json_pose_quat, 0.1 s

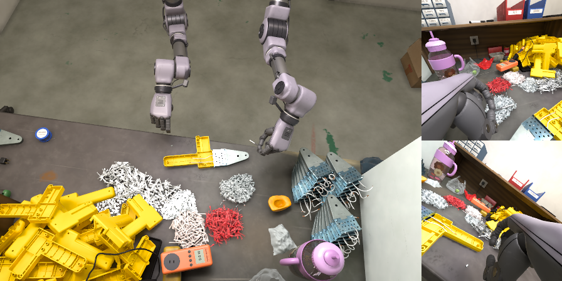R 544 -282 98, 38 -4 -93, 91 -17 38, 7, tips 15 31 108, 22 62 110, 5 43 74, -11 40 66, -27 38 59. L 689 37 164, -6 -50 -86, -98 19 -4, 0, tips 15 -39 108, 21 -51 109, 5 -44 65, -12 -42 57, -28 -40 52. Base. Camera 1089 -214 1132, -42 8 -91, 12 99 3
{"right": {"position": [0.544, -0.282, 0.098], "rotation": [0.141, 0.752, 0.630, 0.133], "gripper": 0.007, "thumb": [0.015, 0.031, 0.108], "index": [0.022, 0.062, 0.110], "middle": [0.005, 0.043, 0.074], "ring": [-0.011, 0.040, 0.066], "little": [-0.027, 0.038, 0.059]}, "left": {"position": [0.689, 0.037, 0.164], "rotation": [0.190, 0.612, -0.746, 0.181], "gripper": 0.000, "thumb": [0.015, -0.039, 0.108], "index": [0.021, -0.051, 0.109], "middle": [0.005, -0.044, 0.065], "ring": [-0.012, -0.042, 0.057], "little": [-0.028, -0.040, 0.052]}, "base": [0.000, 0.000, 0.000]}

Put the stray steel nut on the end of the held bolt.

{"right": {"position": [0.546, -0.282, 0.093], "rotation": [0.134, 0.759, 0.624, 0.126], "gripper": 0.006, "middle": [0.005, 0.044, 0.073], "ring": [-0.011, 0.040, 0.065], "little": [-0.027, 0.038, 0.060]}, "left": {"position": [0.689, 0.036, 0.164], "thumb": [0.017, -0.043, 0.106], "index": [0.021, -0.047, 0.106], "middle": [0.005, -0.044, 0.066], "ring": [-0.011, -0.041, 0.058], "little": [-0.027, -0.040, 0.052]}}
